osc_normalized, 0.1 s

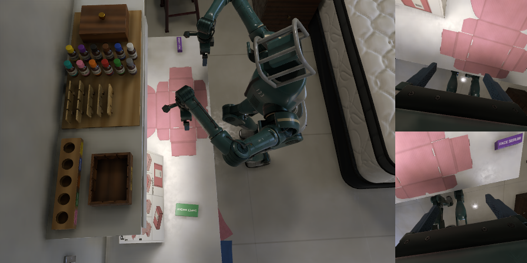R 356 -216 225, 0 0 -100, 0 -100 0, 110. L 461 134 250, 0 0 -100, 0 -100 0, 110. Base. Camera 459 689 1514, -3 -35 -93, -100 6 1

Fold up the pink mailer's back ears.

[0.113, 0.017, -0.087, 0.008, -0.011, 0.000, -0.82, 0.071, 0.000, -0.113, -0.011, -0.009, 0.000, -0.78, 0.000, 0.000, 0.000]
